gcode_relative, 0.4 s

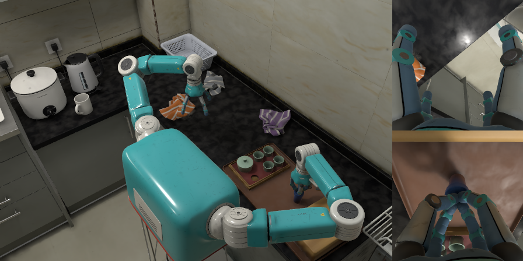R 449 -202 79, 0 0 -100, -64 77 0, 0, tips 0 -6 122, 8 0 124, 0 6 123, -9 0 123. L 339 331 242, 0 1 -100, 0 -100 -1, 126, tips 0 73 123, 73 0 123, 0 -73 123, -73 0 123. Base. Camera -329 -707 1259, 39 61 -69, 81 -59 -7

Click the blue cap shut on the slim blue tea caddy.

T1 G91 G1 X0.4 Y-0.4 Z5.9
T1 M100 (index) 1.1 0.0 0.0
T2 G91 G1 X0.3 Y0.0 Z-0.1
